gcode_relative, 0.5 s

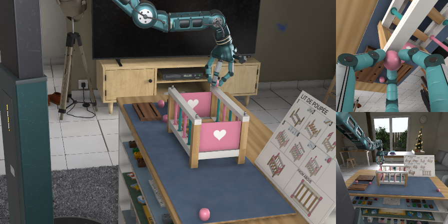R 561 -237 208, -21 7 -98, -93 28 22, 25, tips 0 -21 152, 18 10 151, -18 10 151. Base. Camera -617 -1673 795, 52 77 -36, 84 -54 4

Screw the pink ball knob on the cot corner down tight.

G91 G1 X0.2 Y1.0 Z0.2 A0.3 B0.0 C48.9 S31.5
M100 (thumb) 0.0 -11.0 3.3
M100 (index) 10.2 6.7 4.5
M100 (middle) -10.5 6.3 4.4
